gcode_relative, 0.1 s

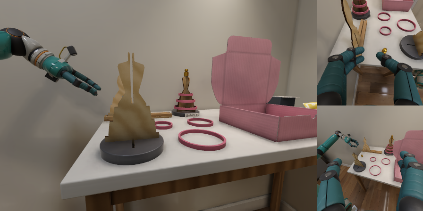R 336 -187 371, 70 65 -29, 67 -74 -6, 126, tips 0 -75 146, 12 74 147, -12 74 147. L 598 297 123, 35 -73 -58, -91 -41 -4, 26, tips 0 23 146, 12 -21 147, -12 -21 146. Base. Head 8 8. Camera 183 13 133, 98 14 -14, 14 -99 0

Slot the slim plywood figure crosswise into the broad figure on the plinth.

T2 G91 G1 X16.0 Y1.8 Z-5.9 A0.0 B0.0 C0.0 S26.3
